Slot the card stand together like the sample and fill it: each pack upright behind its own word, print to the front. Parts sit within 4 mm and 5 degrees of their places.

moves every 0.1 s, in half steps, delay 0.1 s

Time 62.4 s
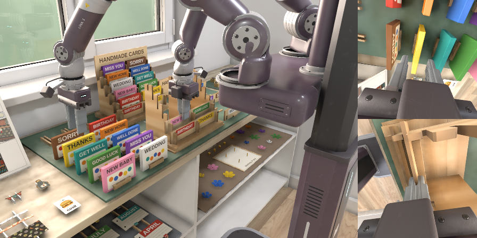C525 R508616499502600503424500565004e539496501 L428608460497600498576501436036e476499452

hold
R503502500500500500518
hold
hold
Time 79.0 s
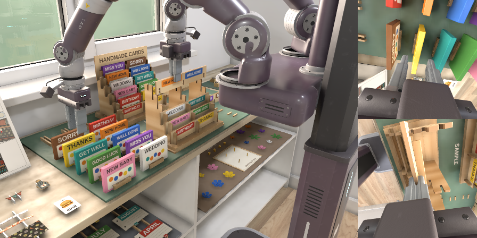C525 R501583506502600503424499565004e550477507 L428608460497600498576501436036e476499452

hold
R500518503
R499540504
R500554506
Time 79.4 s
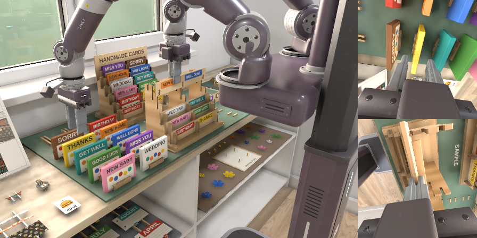C525 R500586506502600503424499565004e549478507 L428608460497600498576501436036e476499452

R500558503
R503552500
R503540500
R504530501
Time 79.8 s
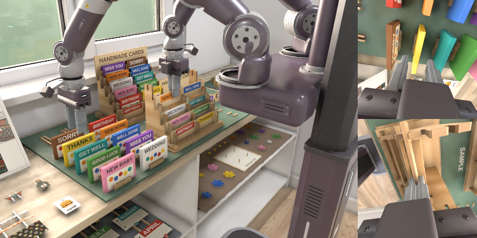C525 R500598507502600503424499565004e543485507 L428608460497600498576501436036e476499452

R503522500
R503512500
R503502500
hold
